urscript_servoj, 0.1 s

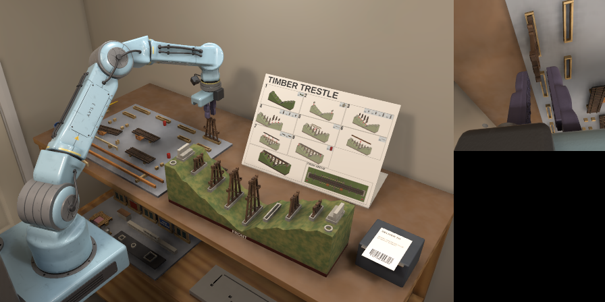R joints -21 50 -41 69 8 86 46, 686 12 122, 1 0 -100, -100 0 -1, 18. Torso joints 512. Base. Camera -320 -878 851, 64 53 -55, 63 -78 -2
servoj([-0.3716, 0.8772, -0.7243, 1.1959, 0.1341, 1.4940, 0.8012])
rq_move(191)
set_torso([0.512])
set_base([0.000, 0.000, 0.0000])

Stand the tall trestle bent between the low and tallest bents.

servoj([-0.3714, 0.8832, -0.7162, 1.2193, 0.1517, 1.4583, 0.8057])
